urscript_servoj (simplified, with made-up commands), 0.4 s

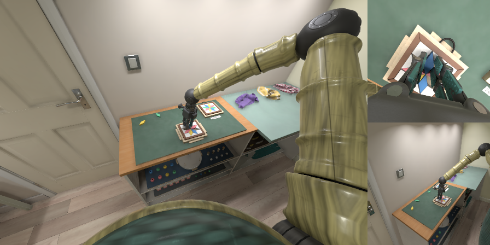R joints 126 27 36 109 -69 -43 26, 732 -127 61, 11 7 -99, 55 -83 0, 21. Torso joints 588. Base. Camera 133 -12 642, 73 -10 -68, -14 -99 0
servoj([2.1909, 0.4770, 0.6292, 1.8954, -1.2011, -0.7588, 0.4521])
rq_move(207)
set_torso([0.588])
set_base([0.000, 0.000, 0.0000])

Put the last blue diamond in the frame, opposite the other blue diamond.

servoj([2.1775, 0.4669, 0.6377, 1.8729, -1.1627, -0.8007, 0.4224])
rq_move(217)
set_base([0.000, 0.000, 0.0002])
